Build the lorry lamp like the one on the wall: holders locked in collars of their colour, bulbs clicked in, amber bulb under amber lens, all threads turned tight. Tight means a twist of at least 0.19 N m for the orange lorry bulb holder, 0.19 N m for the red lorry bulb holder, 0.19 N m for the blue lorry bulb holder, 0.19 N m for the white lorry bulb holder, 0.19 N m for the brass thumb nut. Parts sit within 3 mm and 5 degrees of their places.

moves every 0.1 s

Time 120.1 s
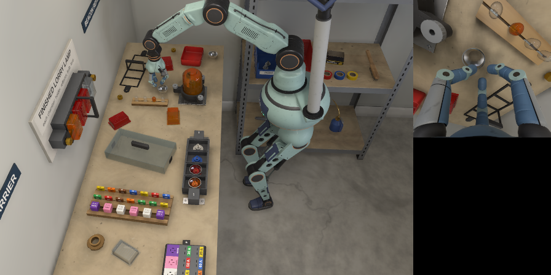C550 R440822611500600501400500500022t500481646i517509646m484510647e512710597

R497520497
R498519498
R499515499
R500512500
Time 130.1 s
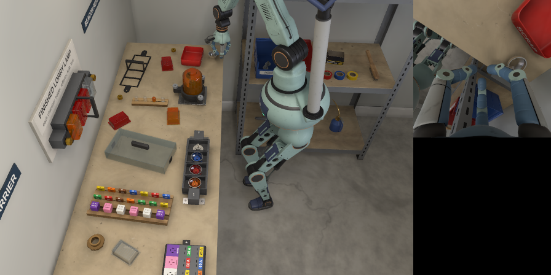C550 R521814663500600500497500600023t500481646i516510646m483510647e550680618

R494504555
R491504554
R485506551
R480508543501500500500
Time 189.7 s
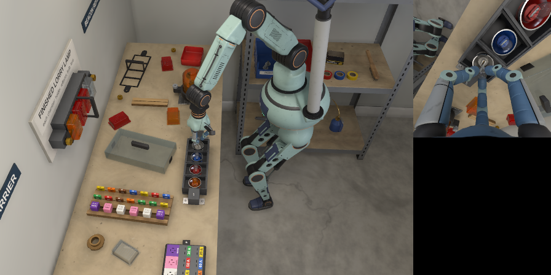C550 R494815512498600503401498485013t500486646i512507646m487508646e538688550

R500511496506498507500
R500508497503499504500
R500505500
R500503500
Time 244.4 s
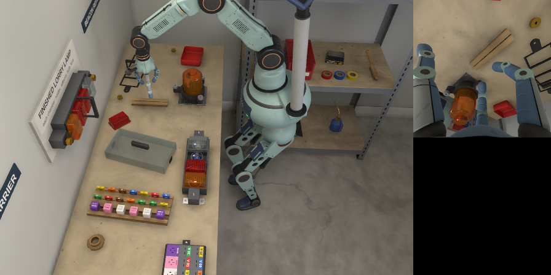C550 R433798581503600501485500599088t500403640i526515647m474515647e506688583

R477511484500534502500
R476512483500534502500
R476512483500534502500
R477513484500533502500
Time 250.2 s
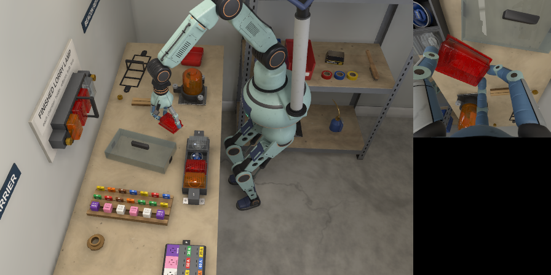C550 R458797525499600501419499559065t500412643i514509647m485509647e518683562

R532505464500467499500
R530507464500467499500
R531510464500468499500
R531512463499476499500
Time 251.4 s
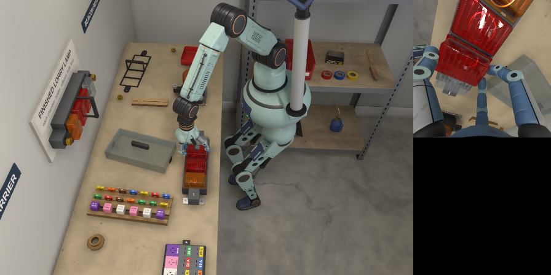C550 R482814496500600500400500506065t500412643i514509647m485509647e521690543

hold
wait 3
R500503500503500503500
R501507500506500505500
R501508500505500504500
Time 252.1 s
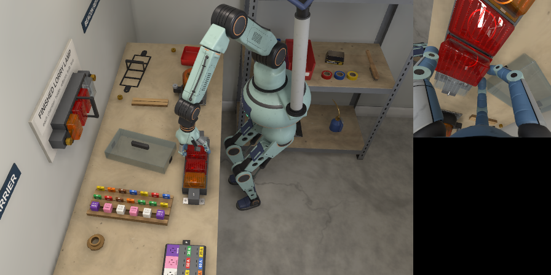C550 R482816496497600505400496506065t500412643i514509647m485509647e521690541

R501507500
R501504499
R502502498
R501501498498500499500
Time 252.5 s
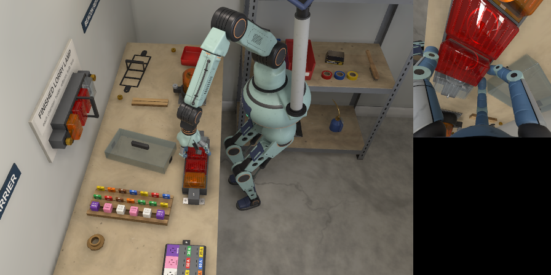C550 R483818496495600506400495505065t500412643i514509647m485509647e521692539

R500502500497500498500
R499504502496500497500
R499504502495500497500
R499503502497500498500
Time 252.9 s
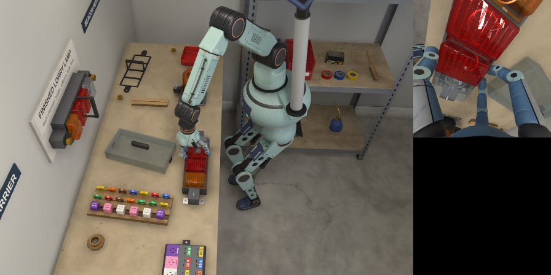C550 R483819496499600501400499505065t500412643i514509647m485509647e520692541

R500503501498500499500
R500502500
hold
hold
Rt500498499i504502499m496502499
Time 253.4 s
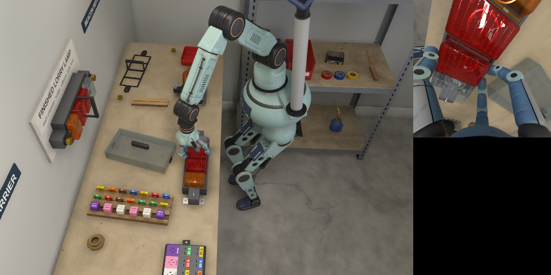C550 R483819496500600499400500505065t500412643i514509647m485509647e519692542

Rt500500501
Rt500502502
Ri504501499m496502499
Rt500501501i505501499m495503500
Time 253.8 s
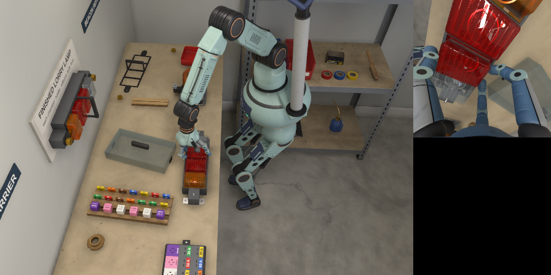C550 R483820496500600499400500505072t500411643i517511646m481511646e519692542

Rt500498500i505501500m494503501
Rt500495498i507502501m492504502
Rt500491494i507504502m496502501
Rt500489493i504503502
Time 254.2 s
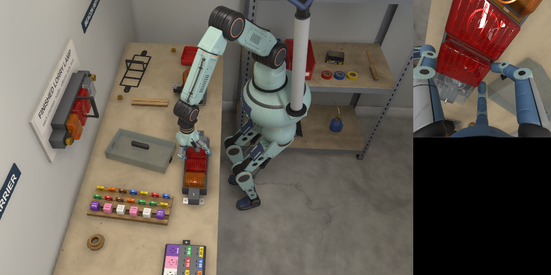C550 R483820496500600499400500505086t500405641i524514646m474515647e519692542

Rt500495497i502502501
Rt500501501
Rt500504503
Rt500503502
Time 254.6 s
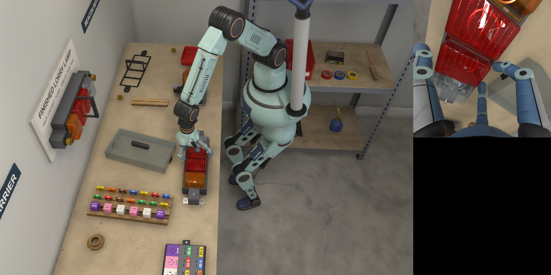C550 R483820496500600499400500505090t500402639i526515647m474515647e519692542

R498499500
R497497500t500501501
R498490500
R499483501t500501501
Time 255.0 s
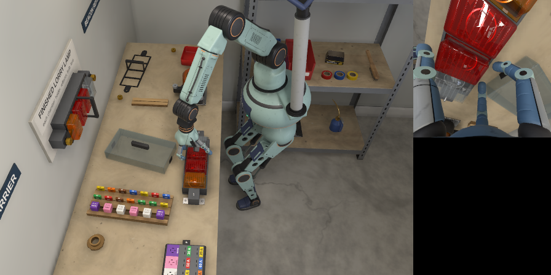C550 R482818496500600499400500505089t500403640i526515647m474515647e520691542

R500478501
R501478500
R501486500t500499500
R500495500
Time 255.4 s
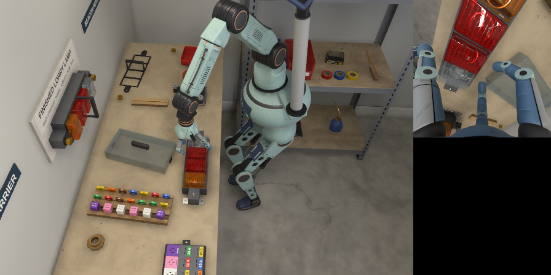C550 R482809496500600499400500505088t500404641i526515647m474515647e523687545

Rt500501500
Rt500502501
R499500501t500516506i496498500m504498500
R496496509500497500500t500525506
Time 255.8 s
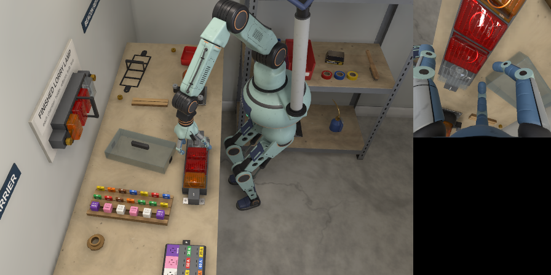C550 R482809496500600499400500505084t500409643i526515647m474515647e522687545

R491492520500494500500
R484491534500490500500t500521500i499499499
R478493543501487500500t500520500
R476494548501485500500t500519500
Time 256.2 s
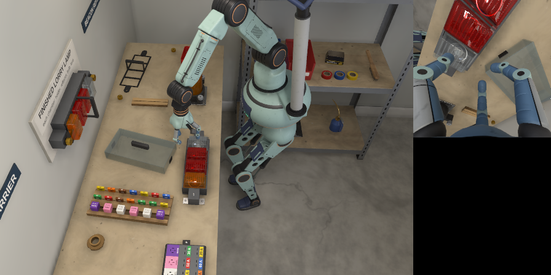C550 R475806509500600499400500491059t500440647i523513646m478513647e522683553

R476495550501485500500t500515500
R476496550501485500500t500511500
R477497549501485500500t500512500
R476497550501484500500t500512500
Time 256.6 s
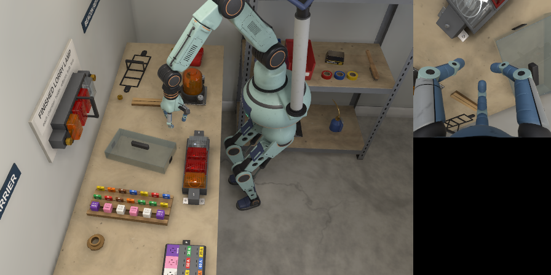C550 R465804531500600499405500469047t500457647i523513646m478513647e519681563

R476498550501484500500t500513500
R476498549501484500500t500510499
R476498550501484500500t500503499i495497499m505497498
R476498550501485500500t500505500i500500501m499500500
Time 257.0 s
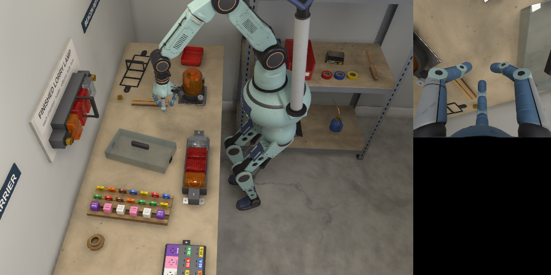C550 R455803552501600499415500447037t500470646i522513646m479512646e516682572

R477499549501485500500t500503499i497498499m503498499
R477499549501484500500t500503500i502501500m498501500
R477500549501484500500i502501500m498501500
R476499549501485500500
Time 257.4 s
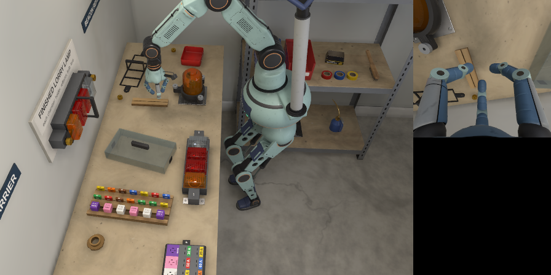C550 R444803574501600499429500429035t500473646i522512646m479512646e511684580

R476500550501485500500m499501501
R476500550501484501500
R477500549501484501500
R477500550501485500500
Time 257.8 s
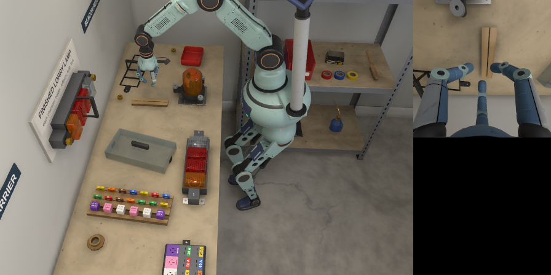C550 R435803593501600500445500416036t500473646i522513646m477513647e504690589

R476500550501485500500
R476501549501485500500
R476501549501485500500
R477502550500485500500
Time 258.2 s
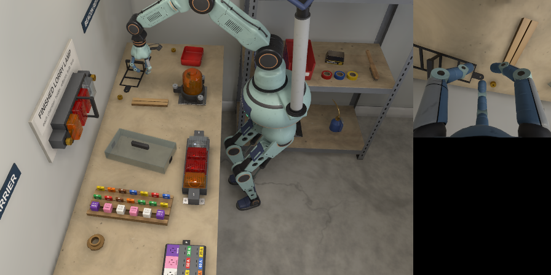C550 R424803617501600500469501405036t500473646i523513646m477513647e497699599

R477503549500486501500
R477503549501491501500
R477503548
R477506547
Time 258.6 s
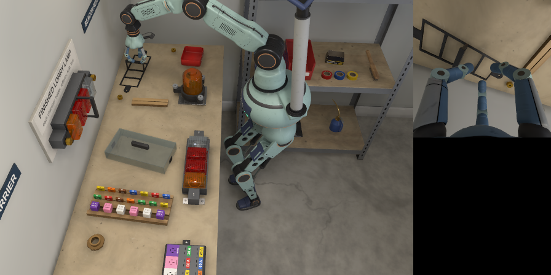C550 R415804636501600500482500402036t500474646i523513646m477513647e491713610

R478508544
R485511531
R492512516
R497508505
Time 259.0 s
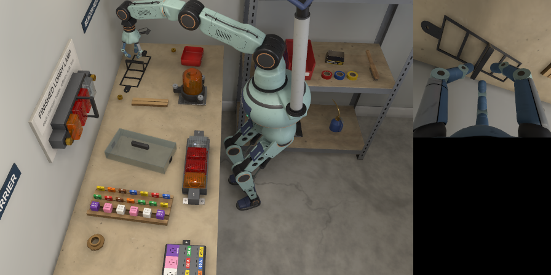C550 R407809652501600500482500402036t500473646i523513646m477513647e486731619

hold
hold
hold
hold
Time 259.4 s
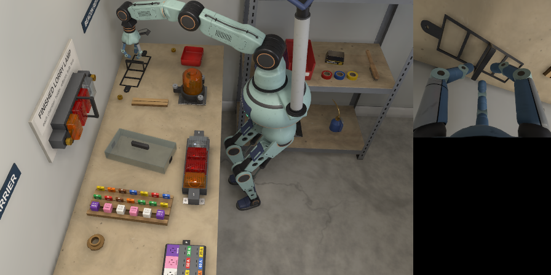C550 R407810652500600501482501402036t500473646i523513646m477513647e486731619

hold
hold
R497503498
R496507496499500500500
R497510496
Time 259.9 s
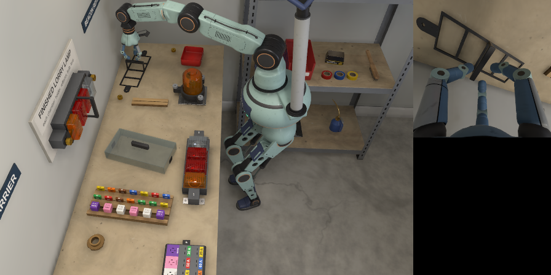C550 R406812651500600500482500402036t500474646i523513646m477513647e485734619

R498510498
R499513499
R499515500
R500515500
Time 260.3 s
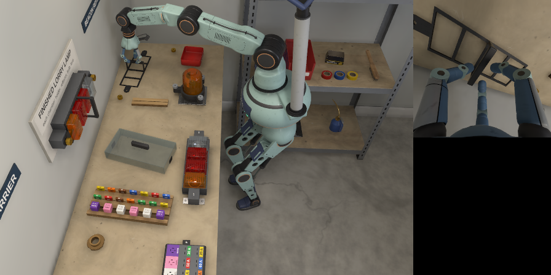C550 R405817651500600500482500402036t500473646i523513646m477513647e484737619

R500513500
R500507500
hold
hold
R500500500
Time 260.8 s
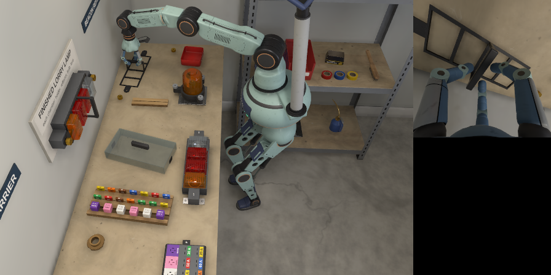C550 R405820651500600500482500402036t500473646i523513646m477513647e484738619

Rt500503501
hold
Rt500503501
Rt500504501
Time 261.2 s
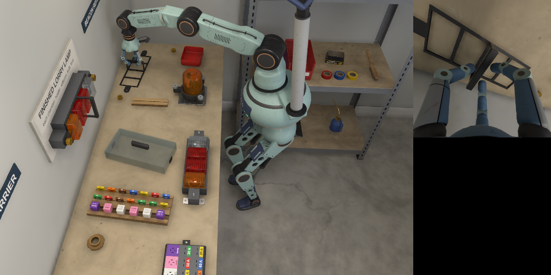C550 R405820651500600500482500402034t500477648i523513646m477513647e484739619

hold
Rt500504501
Rt500504501
Rt500505500
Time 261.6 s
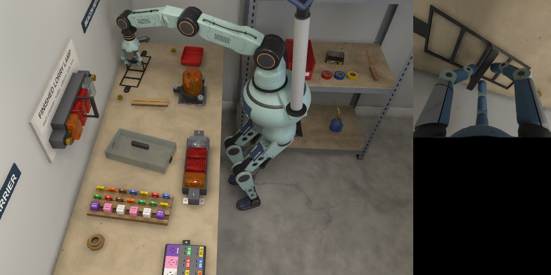C550 R405820651500600500482500402032t500481649i523513646m477513647e484739619

Rt500507499
Rt500508498
Rt500508497
Rt500510496
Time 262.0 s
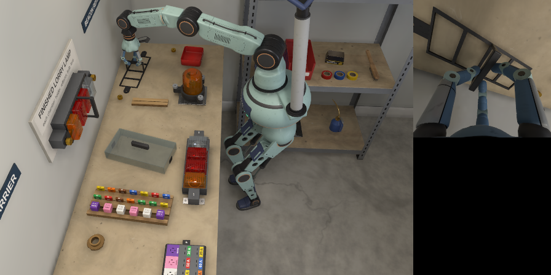C550 R405820651500600500482500402028t500488648i523514646m478514647e484739619

Rt500511495
R500498500t500511494
R500491500
R500481500
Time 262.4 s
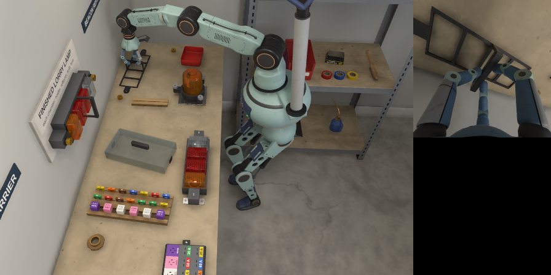C550 R405817651500600500482500402027t500491646i523517647m478517647e484738619

R499469497
R499460491
R504465475499499500500
R511477458
